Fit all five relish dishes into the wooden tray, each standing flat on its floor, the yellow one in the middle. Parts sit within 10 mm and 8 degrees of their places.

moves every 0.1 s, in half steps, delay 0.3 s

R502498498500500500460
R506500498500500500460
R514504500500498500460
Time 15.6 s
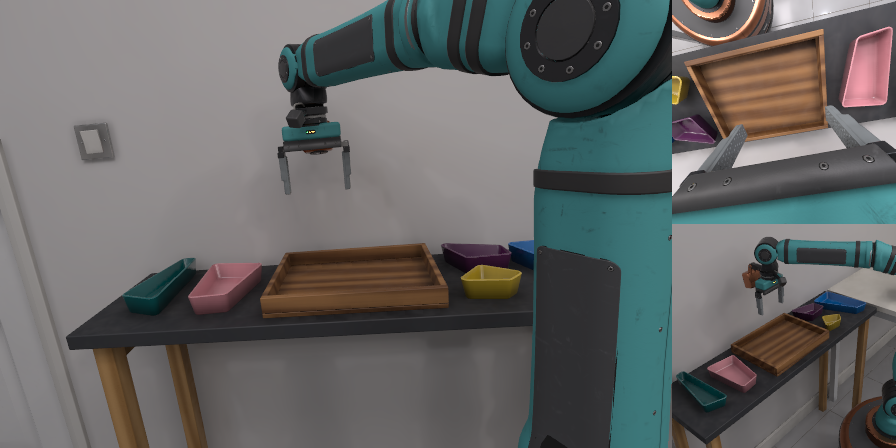C515 R488536451500600500400500503110

R538514501500496498460
R568530504500492496461
R600546506502488496500
R622558508502484494500
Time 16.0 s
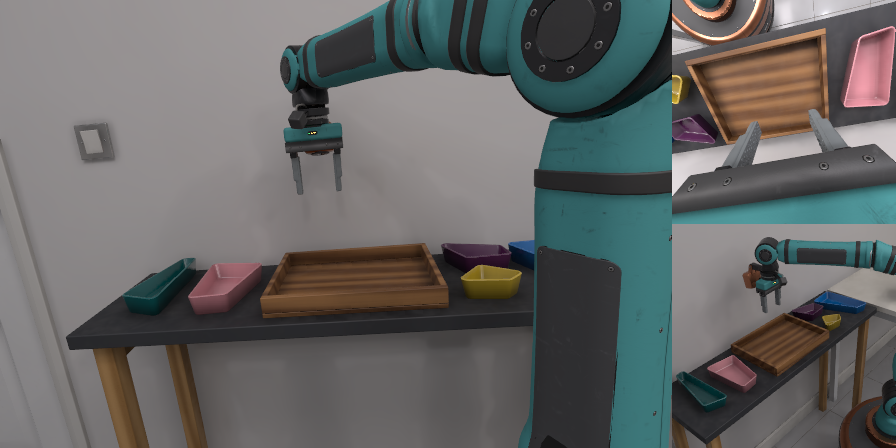C515 R490536451500600500400500502056

R634564509500484494500
R638566510500484492500
R637568512501482492500
R638566511503482492500
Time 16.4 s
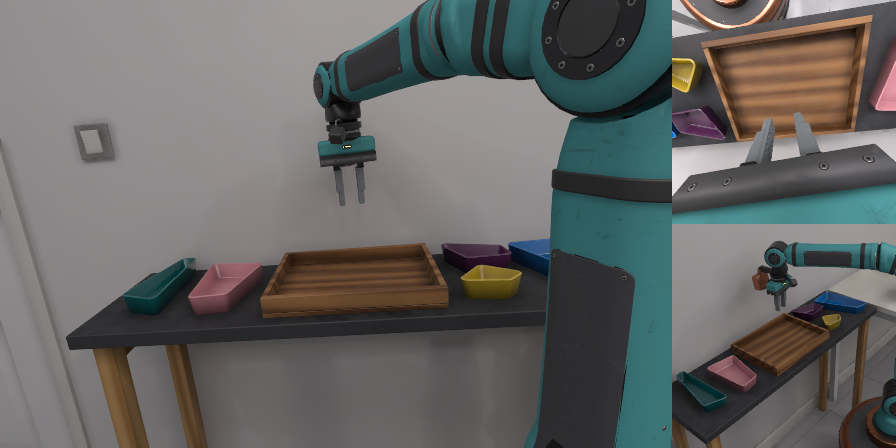C515 R508546452503600500400503494028

R640566510503482492500
R638566510504482490500
R630562510502484490500
R617556509502486492500
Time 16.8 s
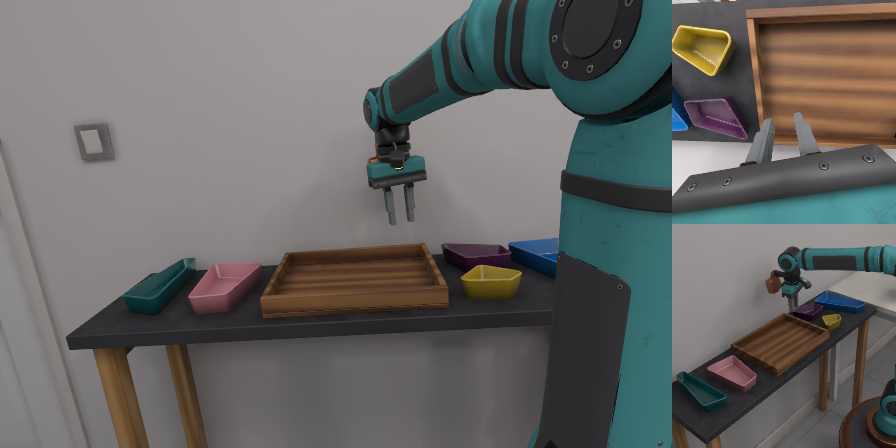C515 R534559455507600501402507483028

R589542507501490494500
R555526502501492496500
R527510501501496496500
hold
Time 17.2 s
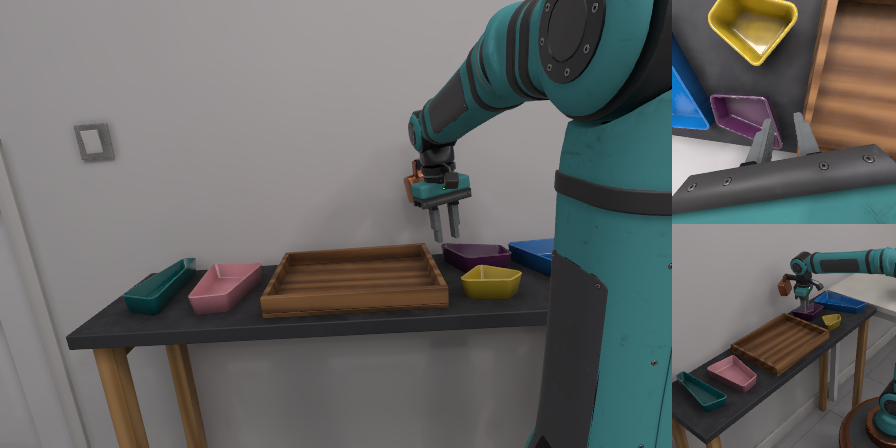C515 R557570457511599503404511474028

hold
hold
hold
hold
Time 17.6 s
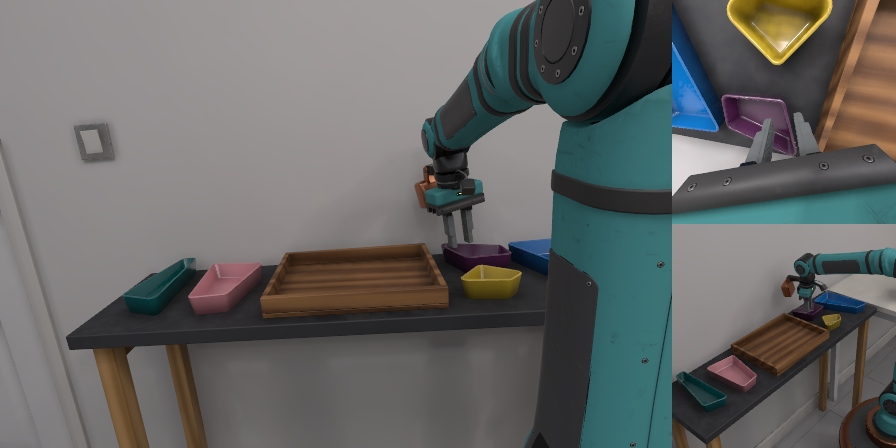C515 R562573457512599503405513471028

R499496498
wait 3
R499510498502500501500
R499526498
R501542498
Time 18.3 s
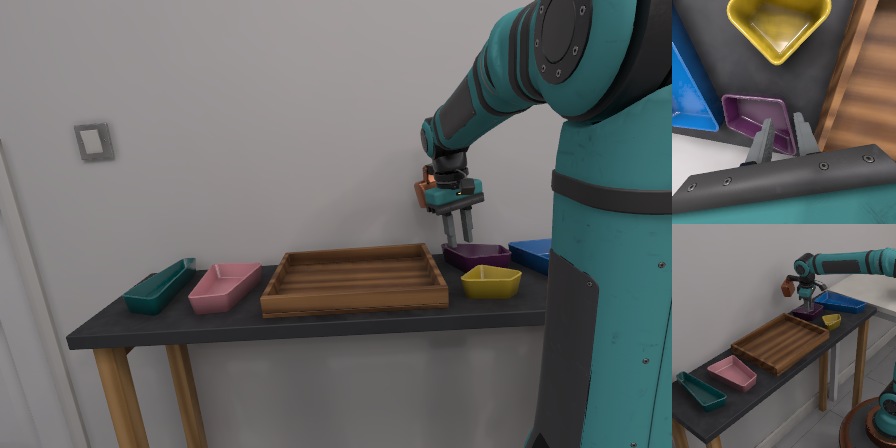C515 R562572457513599503405513471028

R502548499
R504544499
R504534499
R502520501
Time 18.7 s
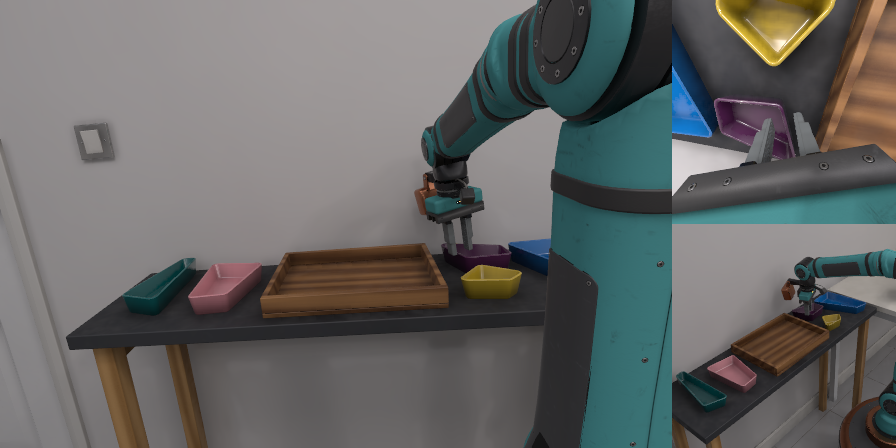C515 R562578457512599504405513471028

hold
R501502498
hold
R501498498500500500472
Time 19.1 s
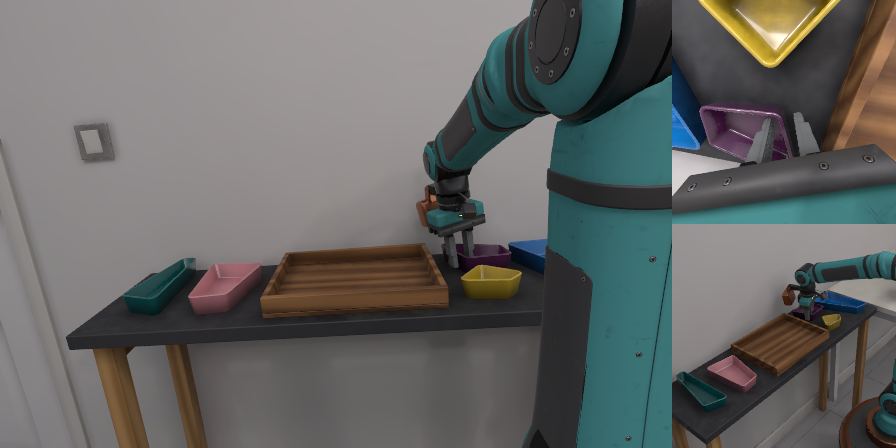C515 R562584458512599504405513472028

hold
hold
hold
hold
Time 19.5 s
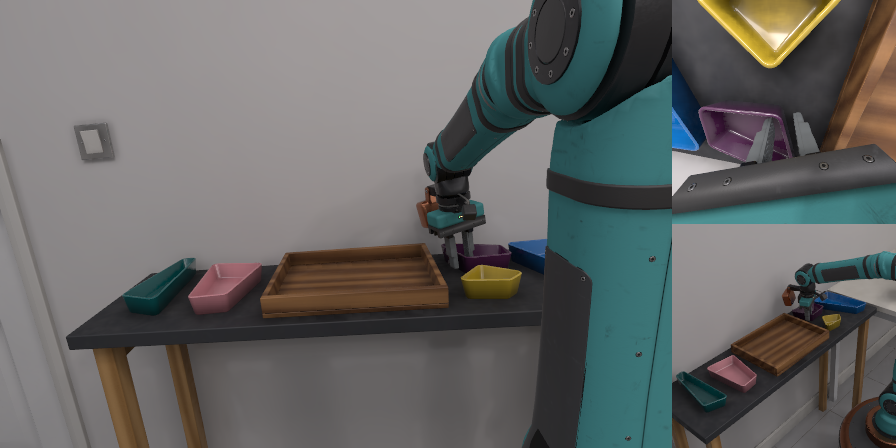C515 R563584457512599504405513472017

hold
R501488498
R501472498
R501440498
R499414498500502500500
R487404496500508500500
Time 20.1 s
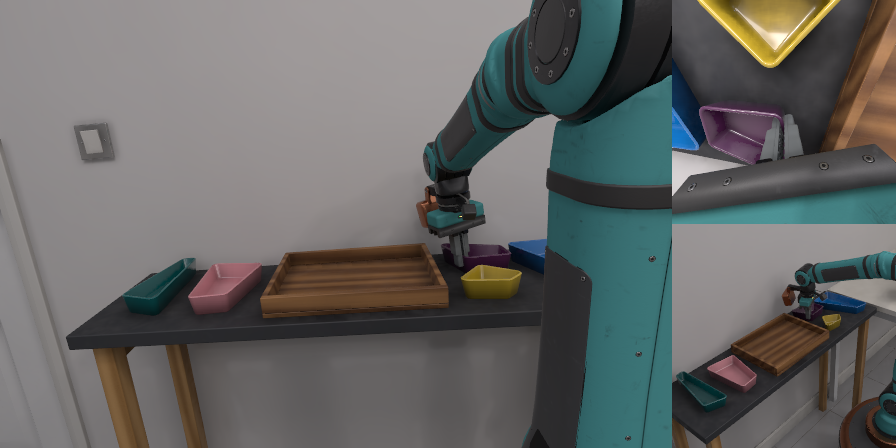C515 R562584457512599504405513471004

R468418495500516500500
R435448494501532498500
R403476492500548498500
R376492489500560500500
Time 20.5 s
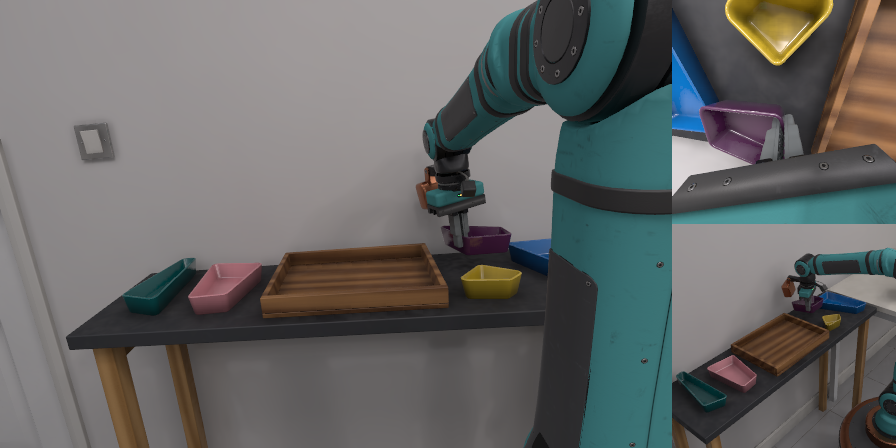C515 R562571457512599504404512473004

R363496486500568500500
R358498484500570502500
R355498487500572502500
R355498487500572502500
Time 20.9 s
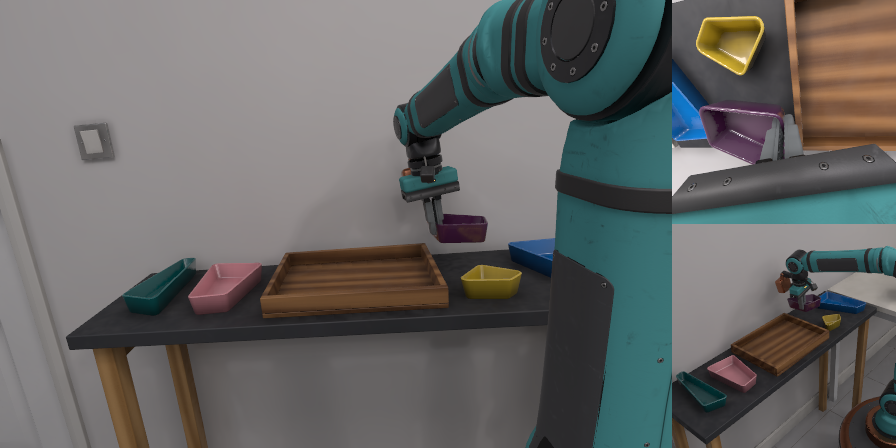C515 R546565456513599500401513500004

R355496487500572500500
R354498487500572500500
R355498488498572501500
R355500487500572503500
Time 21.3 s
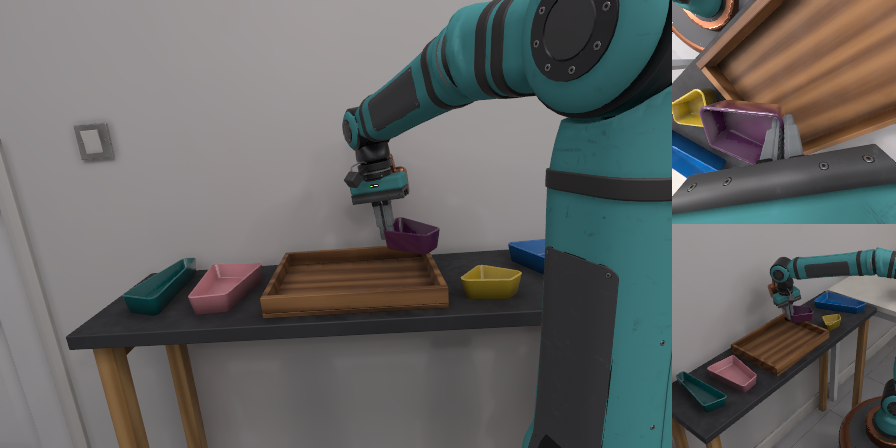C515 R519565454511599495412513545004

R358500488499570501500
R368506488499564502500
R388510491499556502500
R422512494499540502500
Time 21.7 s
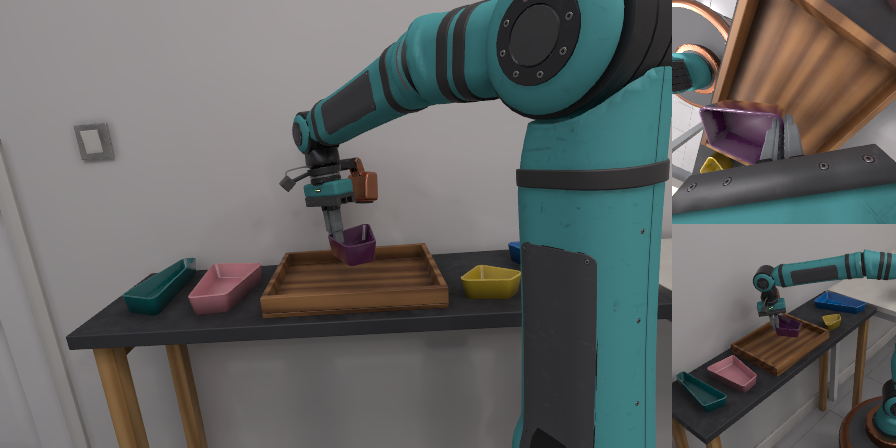C515 R492565452508599490442513580004

R457506496499522502500
R484502498500510500500
hold
R500498498
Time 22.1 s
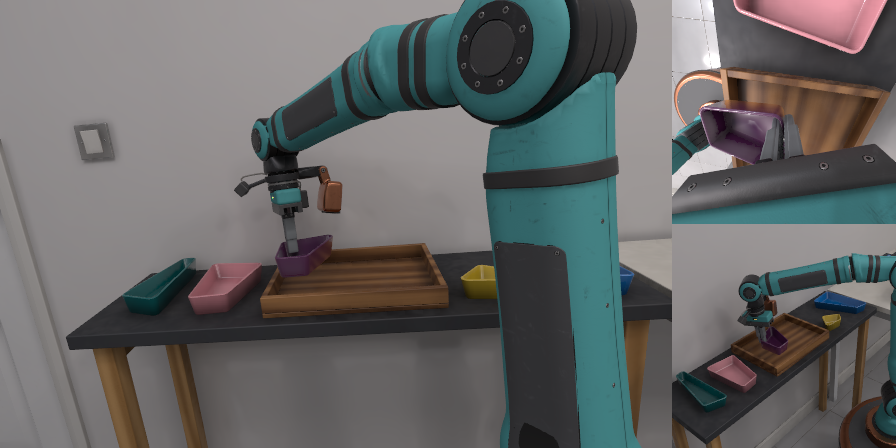C515 R470567450503599488474512596004

hold
hold
hold
hold
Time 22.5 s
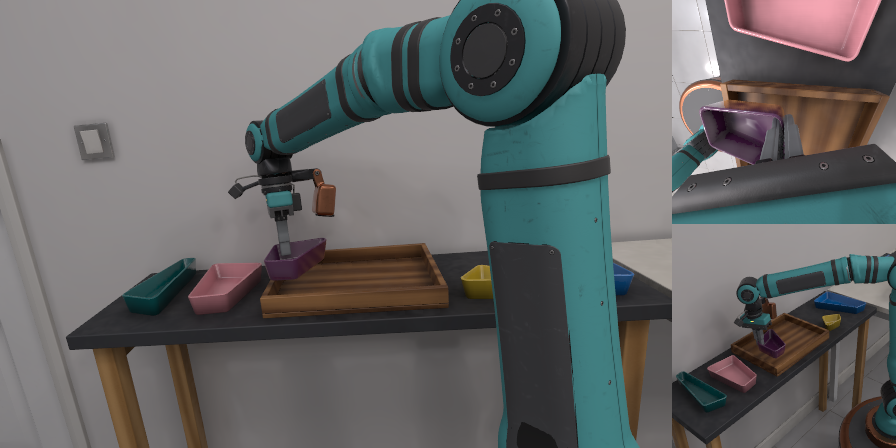C515 R468567450503599488479512597004

hold
R505496497
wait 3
R500504498498500500500
R500512498
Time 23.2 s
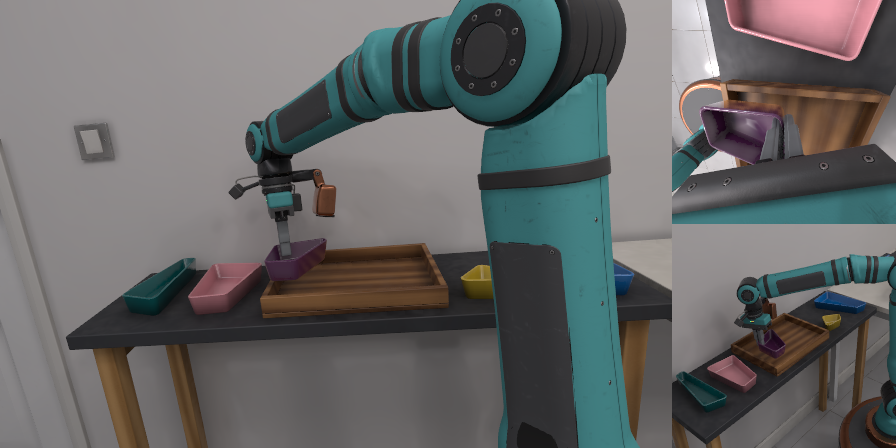C515 R468568450503599488478512597004

R500528498498502500500
R502538498
R502542498
R502540498
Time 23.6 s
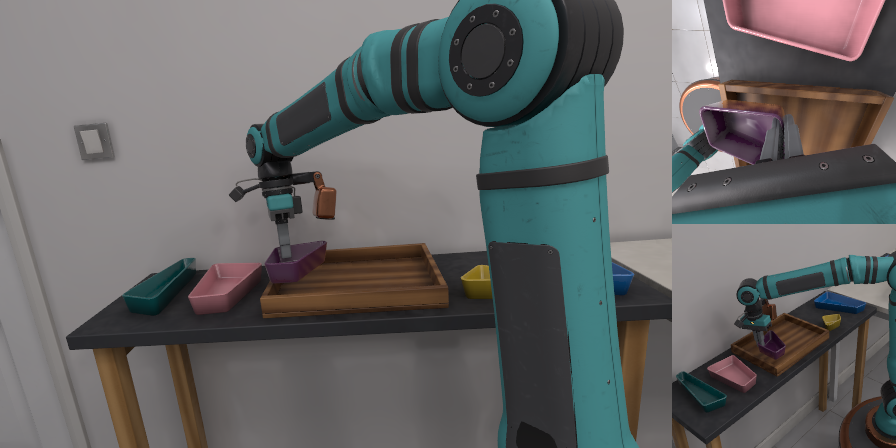C515 R468570450503599487479513597004

R500536498
R500530498
R502520498
R502510498
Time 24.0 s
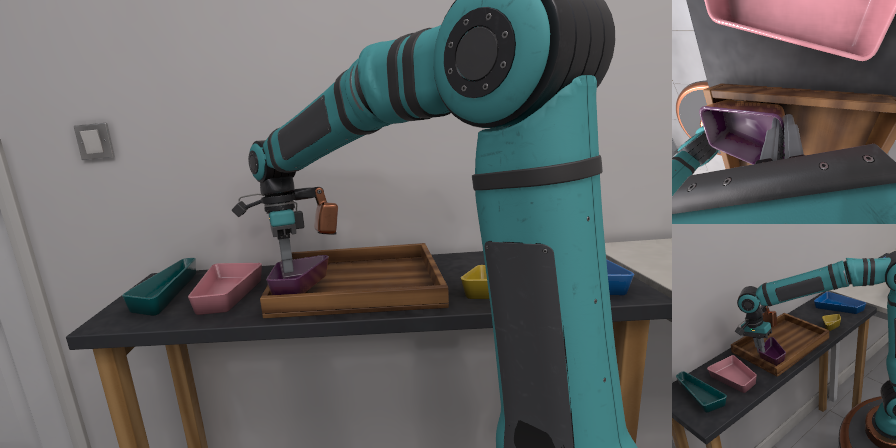C515 R468578450503599487479513597004

hold
hold
R502496498
hold
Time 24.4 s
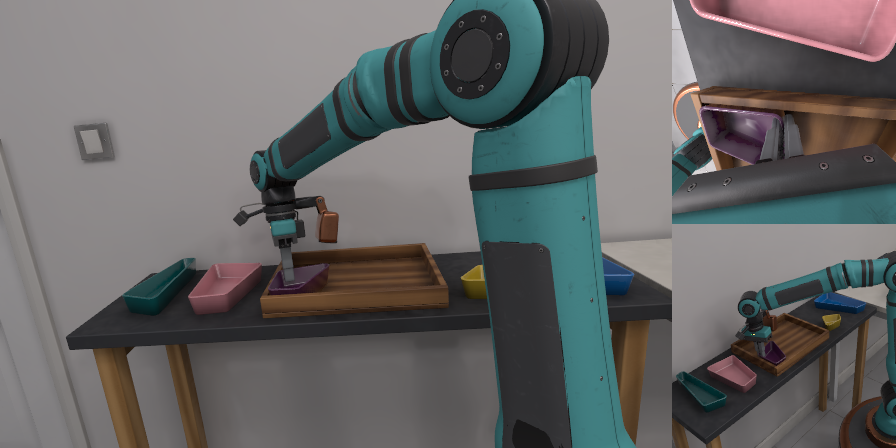C515 R468582450503599487479513597004

hold
hold
R500498498500500500511
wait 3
R502496498
R502488498
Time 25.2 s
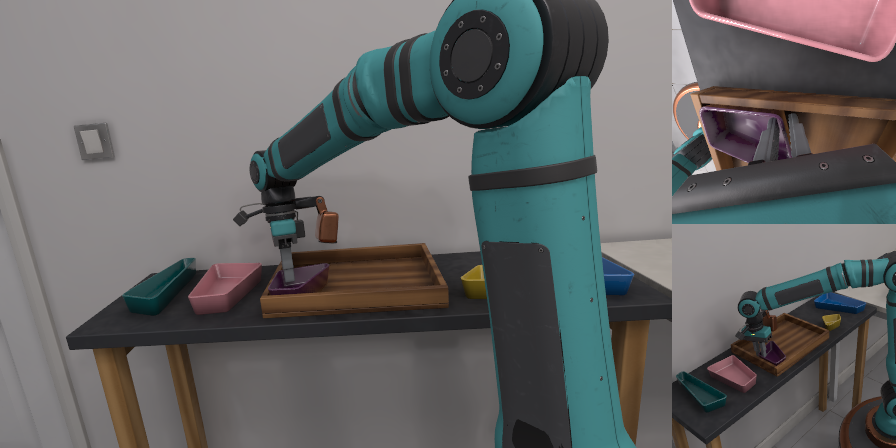C515 R468582450503599487479513597015

R502478500
R498456502500498500500
R493438503500496500500
R472440504500488500500
R447460507500478500513
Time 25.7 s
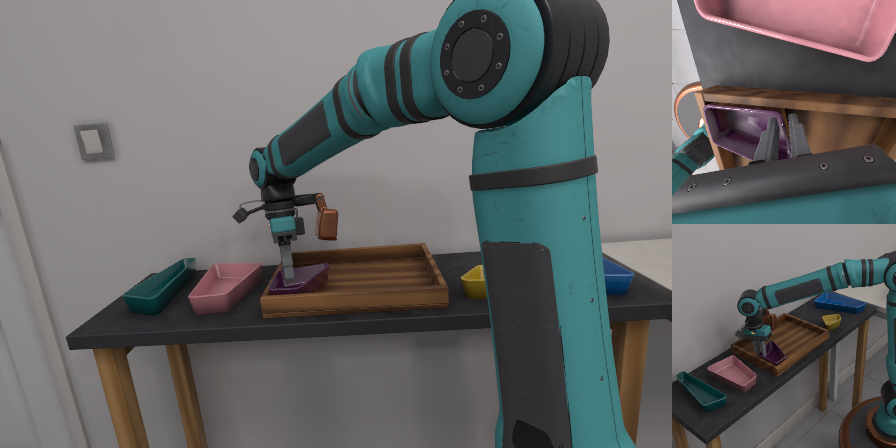C515 R468580450503599487479513597015

R415482512500466500500
R389492516499456502500
R375496517499450502500
R370498517499446502500
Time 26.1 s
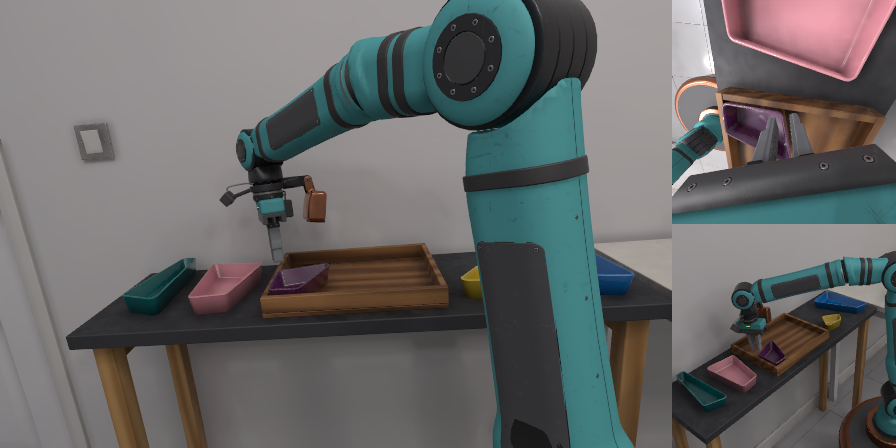C515 R461571452505599487470513594028

R370498517501446503500
R368496517501446503500
R370496518502448501500
R369498517500448500500
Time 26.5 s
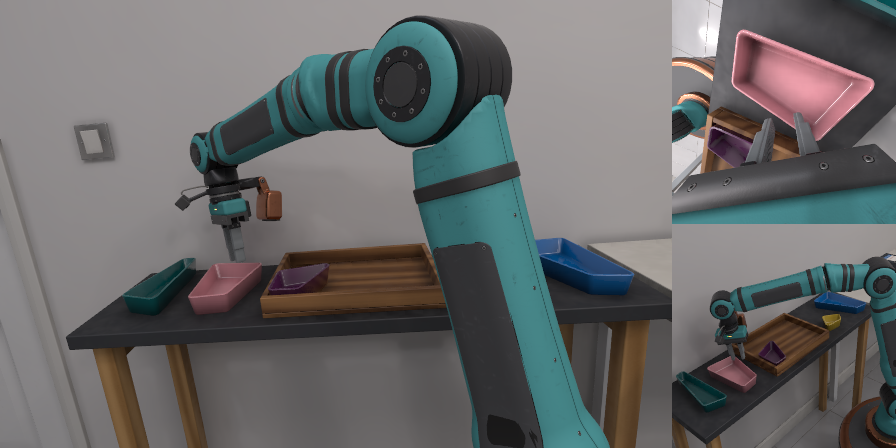C515 R438570455508599489441514580028

R370498517498448501500
R370500518500448503500
R379502516499452503500
R393506514501456502500
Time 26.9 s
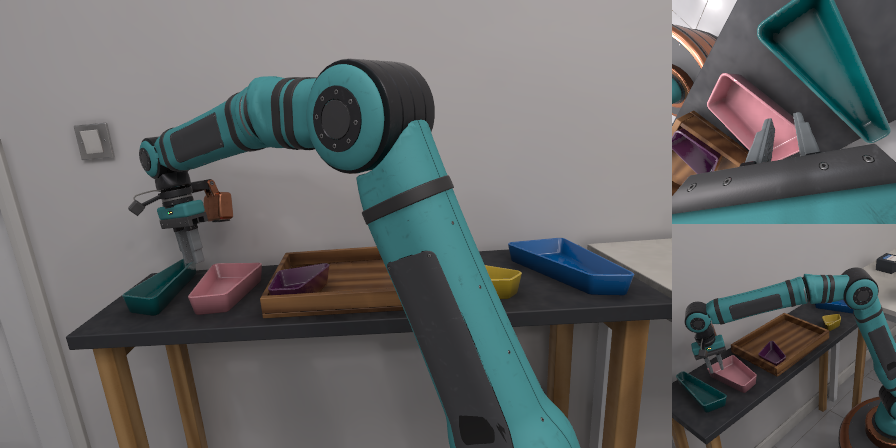C515 R413570459512599492417514555028

R424508508501468502500
R456506506501482502500
R484500500
R496498499
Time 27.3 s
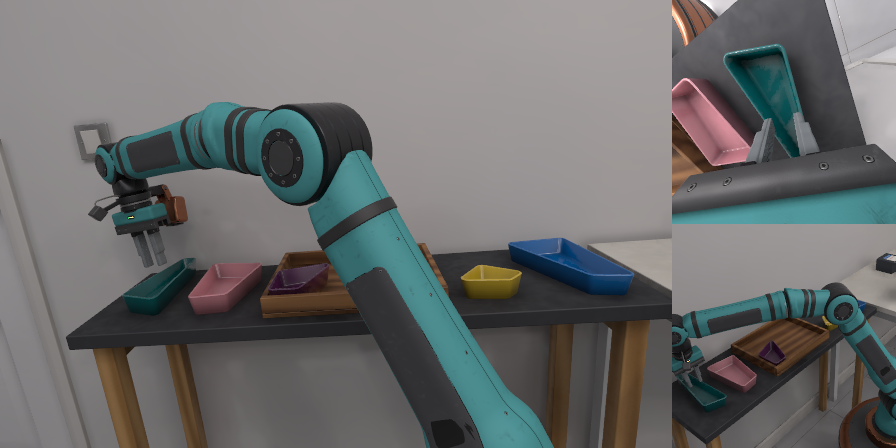C515 R391571462513599496405514527028

hold
R502498500500500500500
hold
hold
R502508500
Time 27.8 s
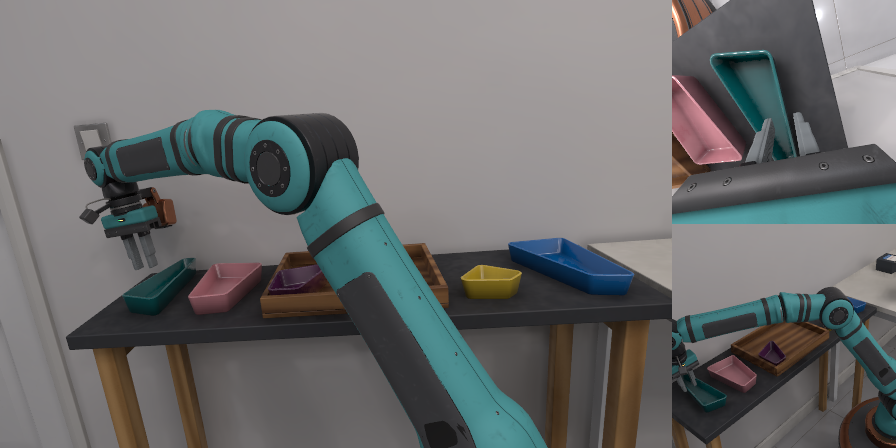C515 R387572463512599496403513522028

R504520499502500500500
R506536499
R507546496
R508544498
R508536498
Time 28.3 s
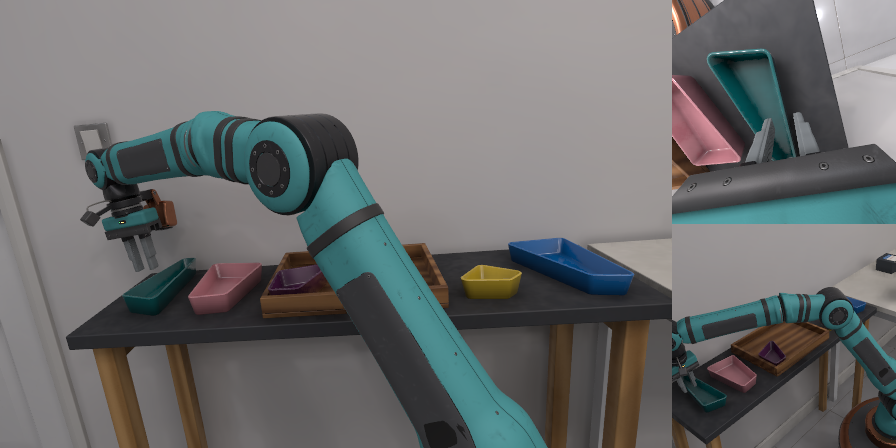C515 R387574463513599497403513522028

R505522497
R503510497
hold
hold
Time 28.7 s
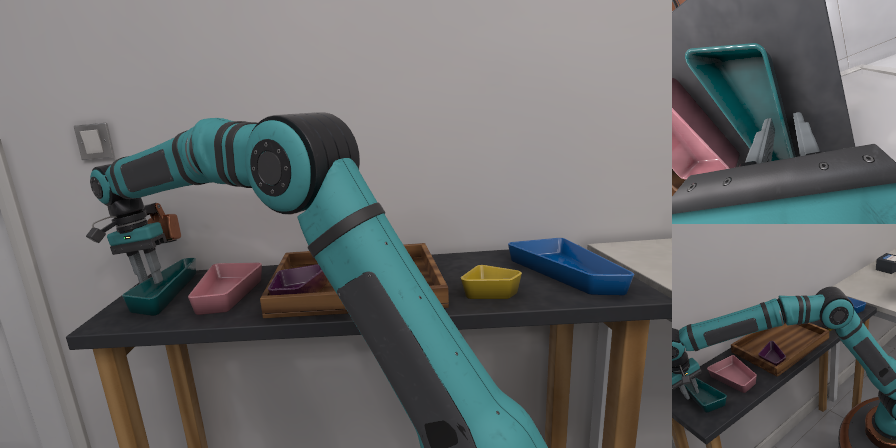C515 R388583463513599497403513522028

R502498498500500500472
hold
hold
R502496498
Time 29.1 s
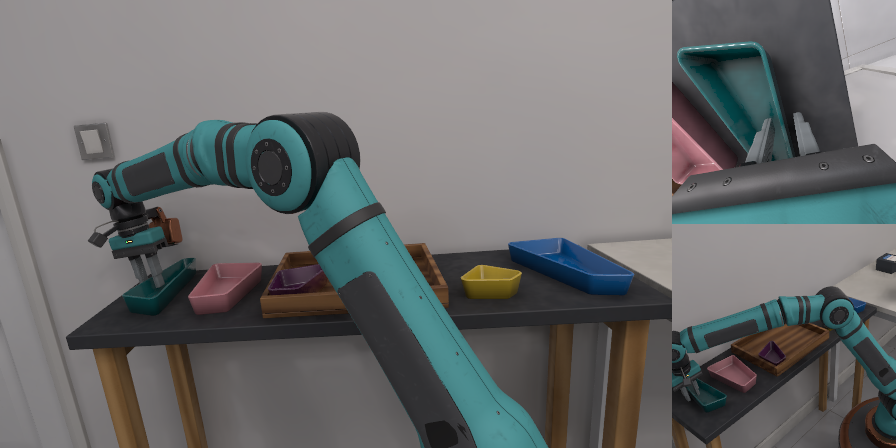C515 R388584463513599497403513522028

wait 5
R500494498
hold
hold
hold
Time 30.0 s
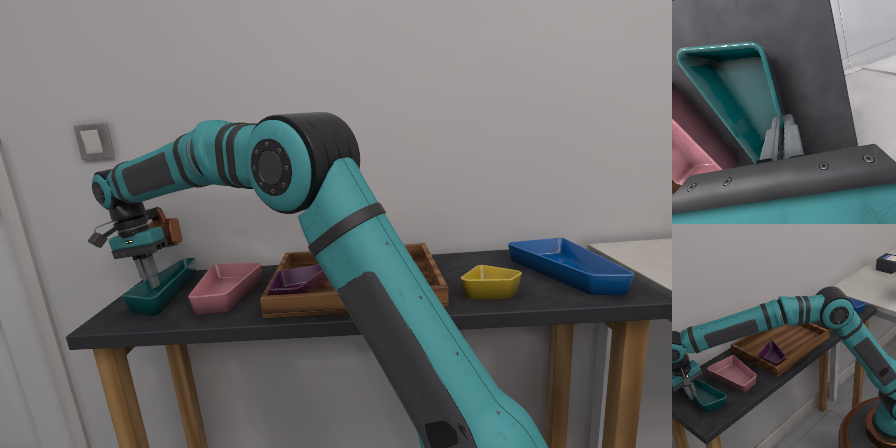C515 R388584463513599497403513522004

R503484497
R503470497
R502438498
R503410497
R515402495500504500500
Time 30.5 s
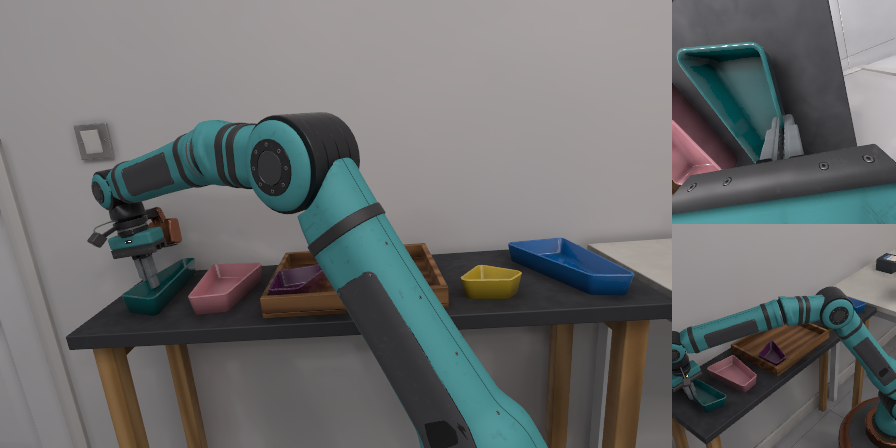C515 R388584463513599497403513522004

R535416490500512500500
R568446484500526500500
R602472478500538500500
R628488473499548498500
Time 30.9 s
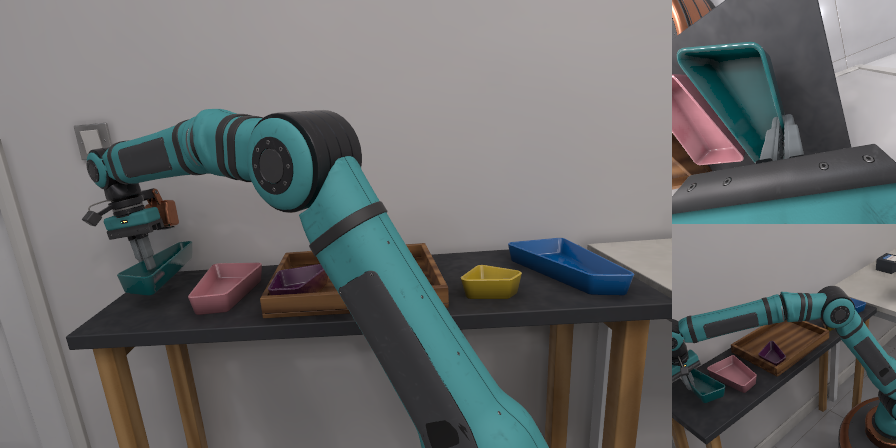C515 R388571463513599497403513523004

R641492471501552497500
R644494468501554497500
R648496467501554497500
R648494466499554498500
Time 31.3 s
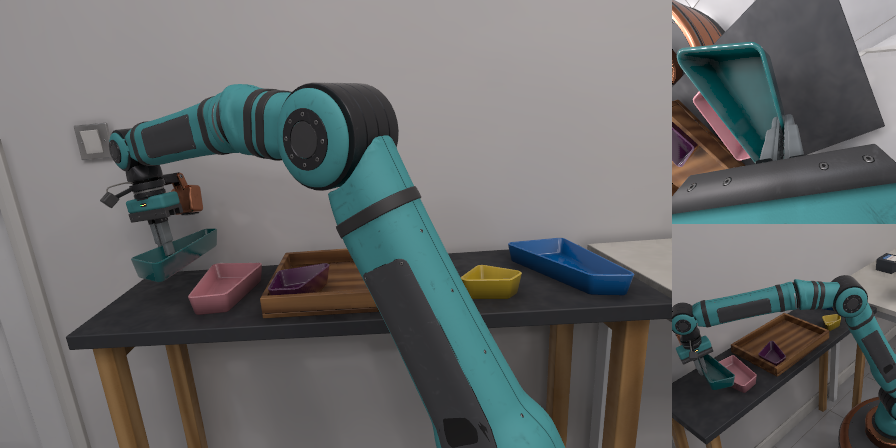C515 R405565459511599494411512543004

R647494467499554498500
R646494468500556500500
R646494471501556498500
R647494469499556497500
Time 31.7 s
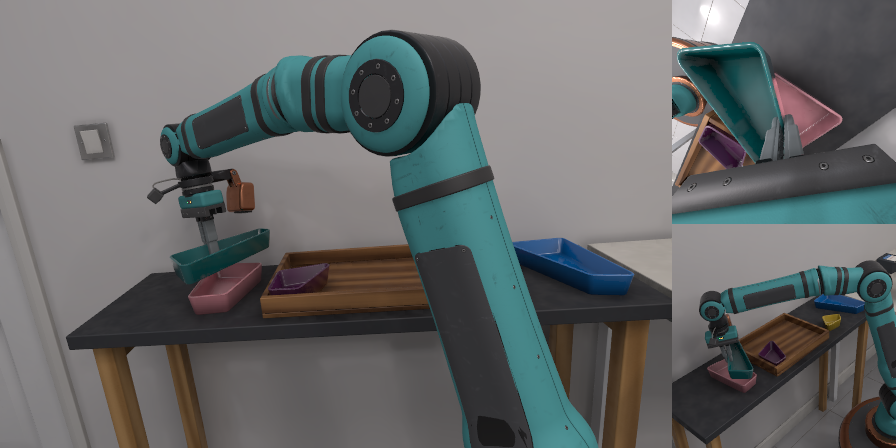C515 R432565454509599491432513572004

R646494468499554497500
R645496469498554499500
R646494470500554500500
R648496471500556498500
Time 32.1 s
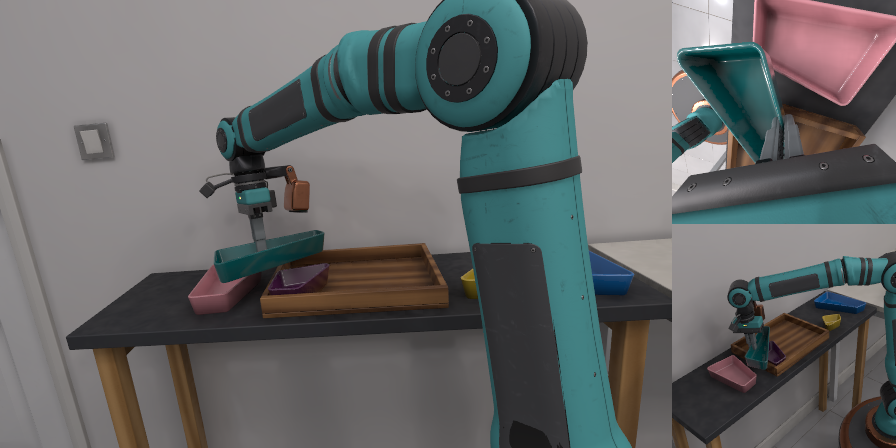C515 R459565448505599489462512592004

R645498470500554498500
R631504472498550498500
R613508477498542498500
R579508485498528498500
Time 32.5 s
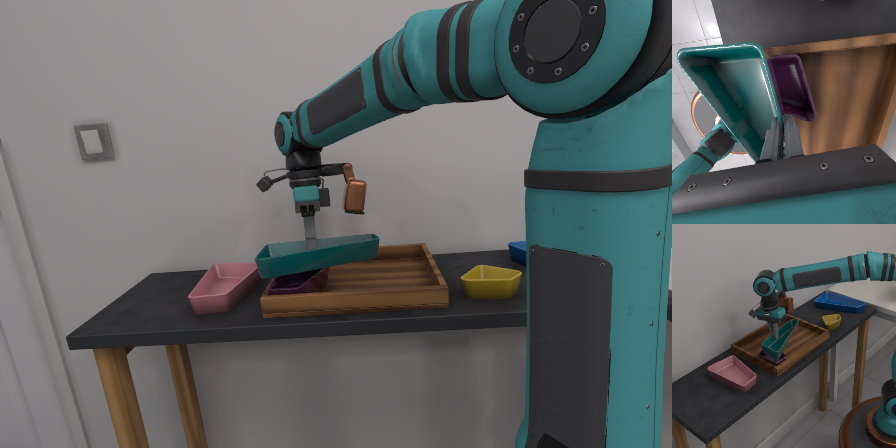C515 R486565442500599488497512599004

R545504493500516498500
R518500497
R506498498500502500500
hold
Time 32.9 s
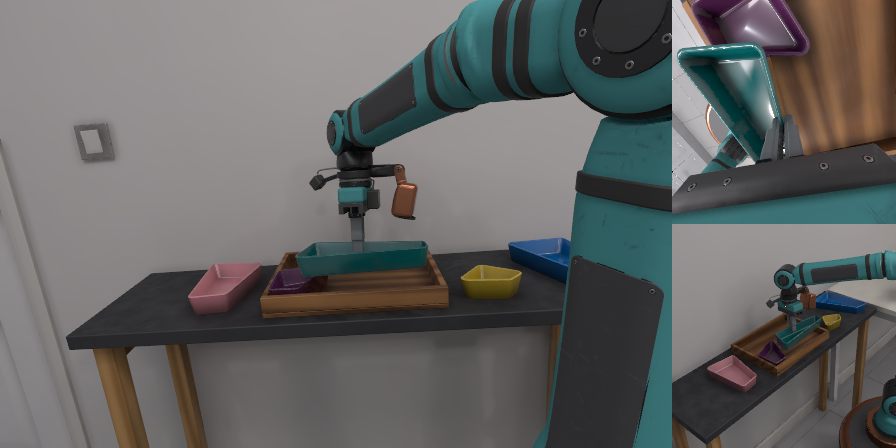C515 R507567438497599488525513596004

hold
hold
hold
hold
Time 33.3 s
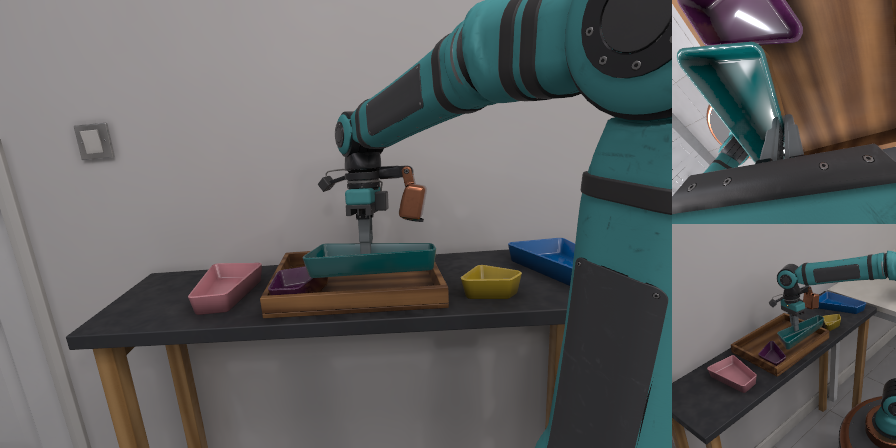C515 R510567438497599488528513595004

R500496500
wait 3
R501504496
R502514493498502501500
R502528493
R501538496
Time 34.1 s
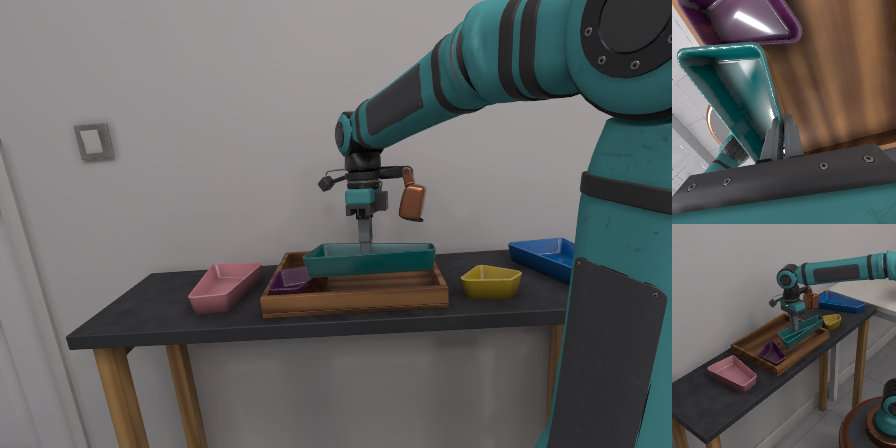C515 R510567438497599488528513595004

R501542498
R500542500
R501536498
R499530498
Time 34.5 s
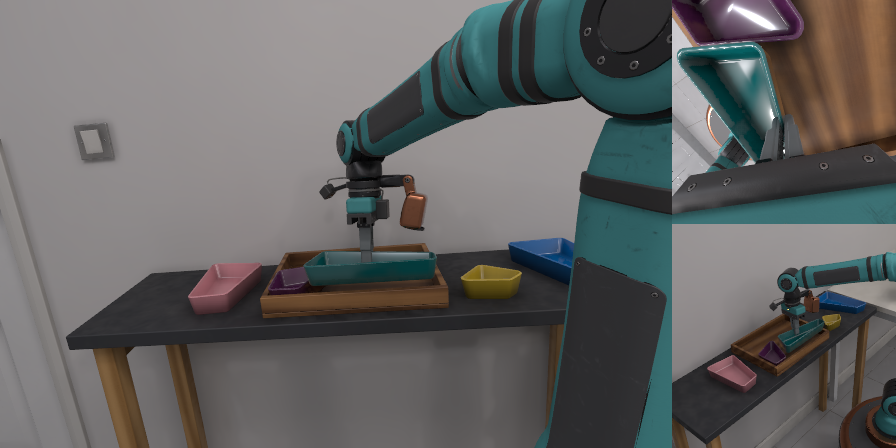C515 R510573437496599487528513595004

R501518498
R501510498
hold
hold
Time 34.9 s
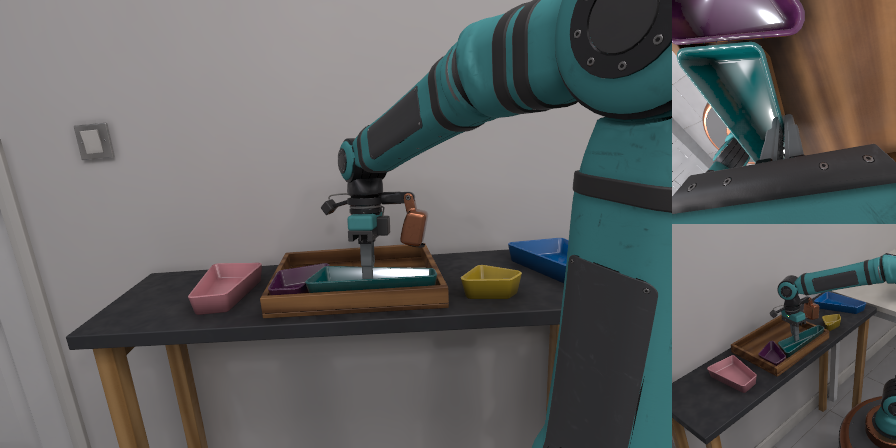C515 R510580437496599487528513595004

R501496498
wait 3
R500498500500500500511
hold
hold
